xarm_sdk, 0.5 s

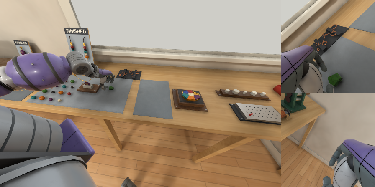R 505 -506 166, 0 0 -100, 56 -83 0, 16, tips 17 25 107, 17 69 108, 6 43 74, -10 40 66. L 369 475 20, 0 0 -100, -95 -31 0, 20, tips 17 -22 107, 17 -72 108, 6 -44 74, -10 -40 66. Base. Head 40 46. Camera 160 52 395, 54 45 -71, 64 -77 0
right.set_servo_cartesian([505.3, -506.4, 166.4, 179.8, -0.1, 33.8])
right.set_gripper_position(144)
right.move_thumb(16.9, 25.0, 106.8)
right.move_index(16.9, 69.2, 108.2)
right.move_middle(6.2, 43.2, 74.2)
right.move_ring(-9.8, 40.3, 65.5)
left.set_servo_cartesian([369.3, 475.3, 20.3, 179.9, 0.1, -72.2])
left.set_gripper_position(180)
left.move_thumb(16.7, -22.3, 106.5)
left.move_index(16.8, -71.5, 107.7)
left.move_middle(6.3, -43.6, 74.4)
left.move_ring(-9.8, -40.2, 65.9)
base.move(0.0, 0.0, 0.0)
head.move(39.9, 45.5)

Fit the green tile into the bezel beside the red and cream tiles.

right.set_servo_cartesian([505.4, -506.4, 166.3, 179.8, -0.1, 33.8])
right.set_gripper_position(147)
right.move_thumb(16.4, 25.0, 106.8)
right.move_index(16.6, 69.2, 108.1)
right.move_middle(6.2, 43.3, 74.3)
right.move_ring(-9.8, 40.3, 65.6)
left.set_servo_cartesian([371.6, 468.3, 3.5, 179.8, 0.2, -72.2])
left.set_gripper_position(156)
left.move_thumb(16.7, -23.8, 106.1)
left.move_index(17.0, -69.9, 107.3)
left.move_middle(6.3, -43.6, 73.4)
left.move_ring(-10.1, -40.2, 65.9)
